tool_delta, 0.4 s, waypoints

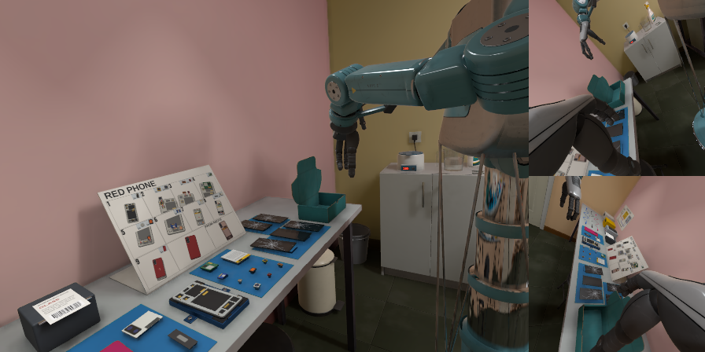R 344 64 1136, 0 100 0, -95 0 -30, 96, tips 15 -12 123, 21 106 124, 4 106 125. L 200 138 702, 0 100 1, -9 1 -100, 77, tips 15 -1 124, 21 -93 125, 4 -92 125. Base. Camera 433, -2 19 98, 100 9 0

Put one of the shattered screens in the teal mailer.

R500500500500500500500 L500500500500500498500t500500500i500500501m500500500 B536485450
